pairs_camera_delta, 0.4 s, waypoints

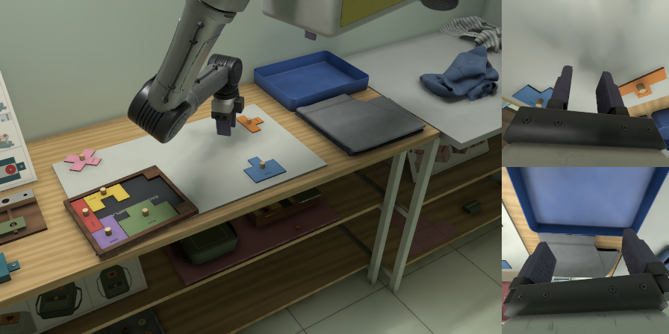R 221 -428 1590, -1 80 60, 71 -42 56, 94. L -68 -112 1405, 0 80 60, 25 -58 77, 36. Base. Camera 826, 1 -80 -60

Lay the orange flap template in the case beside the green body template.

R: position x=+0 y=+0 z=+0 | L: position x=+60 y=-57 z=+85 rotation rx=+0.2 ry=-6.2 rz=-4.2 | base forward=+0 left=+0 turn_left=+0.0
